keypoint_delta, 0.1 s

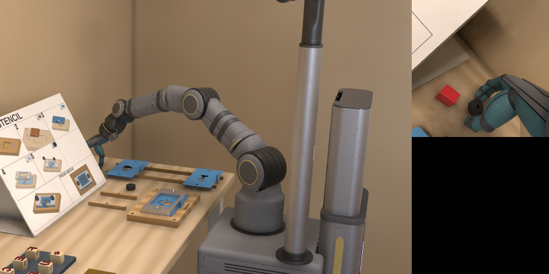R -339 684 1977, 0 100 -1, -97 0 23, 38, tips 12 14 104, 20 65 105, 5 65 105. Base. Camera 1549, 1 28 96, 100 -4 0

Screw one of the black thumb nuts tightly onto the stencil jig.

R500500500494500502506500499t500506500i500496500m500495500 B500500500
